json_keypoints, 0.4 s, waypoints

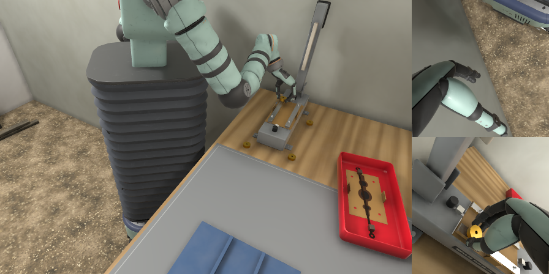R 450 -96 840, 0 0 -100, 71 -70 0, 19, tips 13 23 105, 21 55 106, 5 55 105. L -102 384 500, -68 30 -67, -70 0 71, 81, tips 13 10 103, 18 -89 104, 3 -89 105. Base. Camera -2 -906 1366, 15 75 -64, 98 -17 3
{"right": {"points": [449.7, -96.6, 960.5, 436.3, -82.5, 840.5, 464.3, -110.1, 840.5], "thumb": [12.8, 23.4, 104.7], "index": [20.6, 55.2, 105.6], "middle": [4.9, 55.2, 104.8]}, "left": {"points": [-20.6, 347.6, 579.6, -137.6, 383.4, 535.5, -67.2, 383.8, 463.7], "thumb": [12.7, 10.3, 103.3], "index": [17.8, -89.0, 104.3], "middle": [3.4, -89.5, 105.3]}, "base": [0.0, 0.0, 0.000]}

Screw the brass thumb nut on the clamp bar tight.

{"right": {"points": [450.1, -96.1, 960.1, 427.1, -94.2, 840.1, 473.1, -98.5, 840.1], "thumb": [13.1, 20.0, 104.7], "index": [20.6, 59.7, 105.5], "middle": [5.0, 58.8, 104.7]}, "left": {"points": [-21.0, 347.1, 579.9, -138.1, 383.0, 535.8, -67.6, 383.4, 464.0]}, "base": [0.2, 0.4, 0.001]}
